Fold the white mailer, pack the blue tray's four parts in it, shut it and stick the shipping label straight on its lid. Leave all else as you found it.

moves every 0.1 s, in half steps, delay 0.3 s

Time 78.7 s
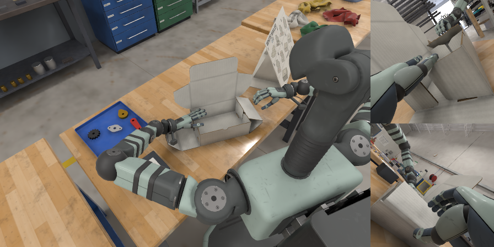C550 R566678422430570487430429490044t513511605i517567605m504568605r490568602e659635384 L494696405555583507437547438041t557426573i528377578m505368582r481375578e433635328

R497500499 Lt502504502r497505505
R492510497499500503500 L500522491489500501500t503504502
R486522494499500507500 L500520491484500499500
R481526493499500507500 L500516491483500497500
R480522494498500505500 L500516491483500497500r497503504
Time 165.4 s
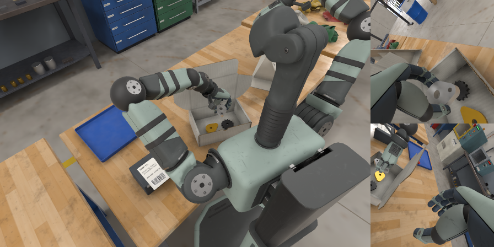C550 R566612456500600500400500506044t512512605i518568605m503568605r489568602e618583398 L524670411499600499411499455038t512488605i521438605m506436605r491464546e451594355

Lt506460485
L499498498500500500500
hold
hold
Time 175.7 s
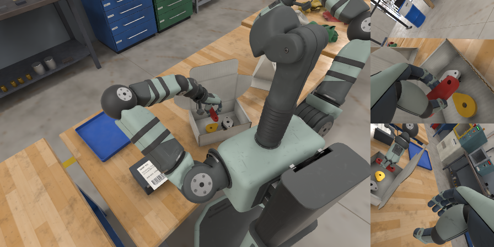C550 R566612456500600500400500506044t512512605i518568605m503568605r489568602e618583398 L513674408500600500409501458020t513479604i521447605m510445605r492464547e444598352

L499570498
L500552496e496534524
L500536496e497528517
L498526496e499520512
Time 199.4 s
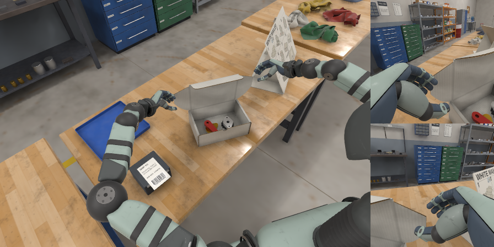C550 R561646436423564502494489599036t512515605i517563606m504564605r490564602e643621352 L472650405571566525522512403037t512485604i518436605m503436605r489436602e441623296

L497496508
hold
hold
hold
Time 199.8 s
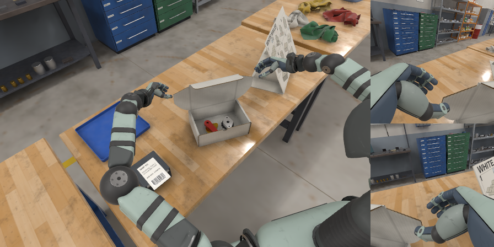C550 R563646440419557492490500600036t512515605i517563606m504564605r490564602e638622355 L468647415576557531538500408037t512485604i518436605m503436605r489436602e446622305

hold
R501500502
R501500502
R500500500
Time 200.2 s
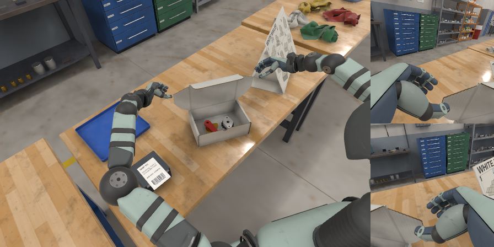C550 R563645439419558492491500600036t512515605i517563606m504564605r490564602e638622355 L467647415576557531538500408037t512485604i518436605m503436605r489436602e446622305

hold
hold
R483510497t500502500i500497500m500498500r500499500 L514508506t501498500i500501500m501502500r500501500
R467520496500502500500t500505500i500494500m500495500r500496500 L528518513t501495500i500505500m501505500r500504500
R462524496t500505500i500494500m500495500r500495500 L534522515m500505500r500505500
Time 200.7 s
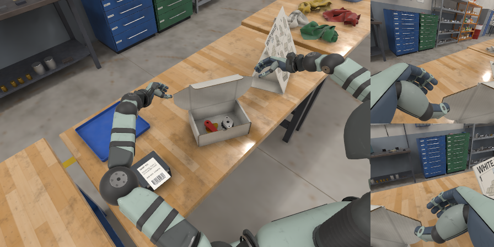C550 R563646440419558492491500600036t512515605i517563606m504564605r490564602e637622355 L468647415576557531538500408037t512485604i518436605m503436605r489436602e446622305

R467522496t500505500i500493500m500495500 L530520512t500496500i500505500m500505500
R473516495t500505500i500493500m500495500r500496500 L526516508t500496500i500505500m500505500r500504500
R481512493t500505500i500493500m500495500r500496500 L520512504i500505500m500505500r500504500
R490506494t500505500i500493500m500495500r500496500 L512506501t500497500i500505500m500505500r500504500
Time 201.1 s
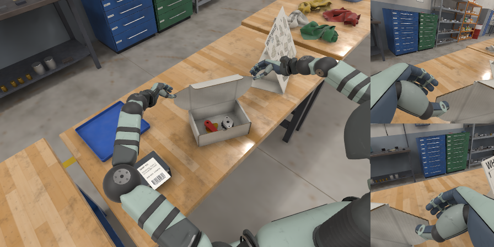C550 R557650440419558493491500600028t513518605i517559606m504560605r490561602e635624357 L472650418576557531538500407030t513482604i518440605m504440605r489439602e448623307

R495502498t500505500i500493500m500495500r500496500 L506502499t500496500i500505500m500505500r500504500
Rt500505500i500493500m500495500r500496500 Li500505500m500505500r500504500
Rt500505500i500493500m500494500r500496500 Lt500496500i500505500m500505500r500504500
Rt500506500m500494500r500496500 Lt500496500i500506500m500505500r500504500
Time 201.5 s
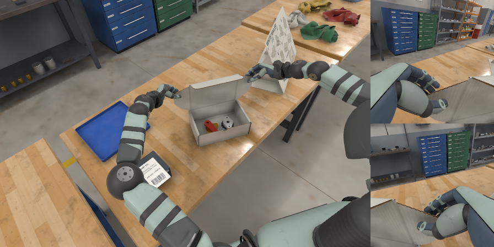C550 R552653439419558493491500600016t513524605i517551606m504554605r490556602e633625358 L476653420576557531538500408020t513478604i518445605m503446605r489444602e449625309

R502498495500502500500t500506500m500494500r500496500 L502498495500498500500t500496500i500506500m500506500r500504500
R503498488502516499500t500503500m500494500r500496500 L504500489500486500500t500496500i500506500m500506500r500504500e490506489
R504498480503530501500t500508497i500494498m500499499r500494500 L505498482500470500500t499496500i500505499m500501499r500504500e481508480
R503500474500534500500t501515494i499489496m500498498r500491500 L509498473500466500500t499496500r500504500e482500476
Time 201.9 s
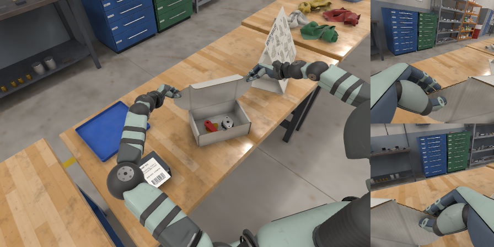C550 R552653440419558493491500600003t513529605i517543606m504548606r490551602e633625358 L477654420576557531538500408010t513474604i518451606m503452606r489448602e449625309

R501500470500532500500t503521490i499487494m500496496r500493499 L513500472500466500500t500495500i500502500r500505500e487494477
R499502465500532500500t503521491r501495498 L517502470500466500500t501494498i500504499m500504499r500501500e493492486
R496504460500532500500t504521491r501494497 L524502466500468500500t502487495i499508497m500506498r501504499e497494493
R490504456500530500500i501487494e490492503 L530504466500468500500t503482491i499512494m500508497r501506498
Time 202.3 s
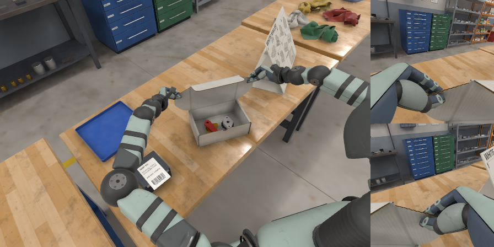C550 R553653437419558508510500600000t512530605i518541605m504545605r489547603e638624356 L478654417569558544554500416002t512470605i518457605m503454605r489452602e445625304

R485504454498530501500r501495498e476492510 L535504467500468500500t503482492i499511495r501506497
R479506457498530501500m500496499 L542506471499470498500m501507497r501505498
R475506461500530500500 L546506476499470498500i494510495
R469506464500530500500 L548506484500470500500t502481492i494511495m501504499r500501500
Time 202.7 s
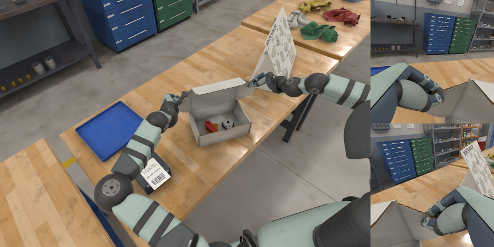C550 R552654430423557528534499594000t511532604i515541605m503544604r489545603e639622354 L481655411555558561574500433000t512468604i519459605m503456605r489453603e443623301

R465506468500530500500t502520492m501498499 L548508488500470500500
R462508472499528498500 L547510491498470501500e580472564
R460508473499526498500e394470502 L544512494497472499500e589468559
R464510475498524501500t499519492m500499499e401464492 L539516494499476498500e585470548
